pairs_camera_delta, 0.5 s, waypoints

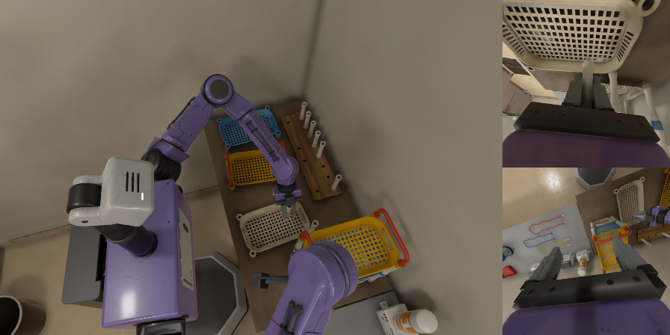R 102 245 607, 2 47 88, -15 -87 47, 94. L 140 176 1150, 12 84 53, 98 -18 6, 21. Base. Camera 2051, -2 -47 -88

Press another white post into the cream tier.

R: position x=+0 y=+0 z=+0 | L: position x=-111 y=+95 z=-52 rotation rx=+0.7 ry=+9.4 rz=+17.9 grip=-21 | base forward=+0 left=+0 turn_left=+0.0
